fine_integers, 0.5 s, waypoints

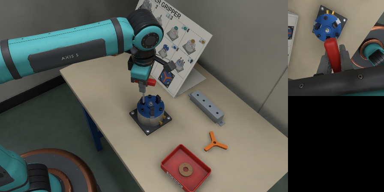R 555 -34 219, 0 1 -100, -67 -74 -1, 17. Camera 324 -507 840, 27 55 -79, 90 -44 0
55532,-3418,21901,-29267,11227,-25,1692

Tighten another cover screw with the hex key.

55079,-3210,19660,-30830,5857,-27,0
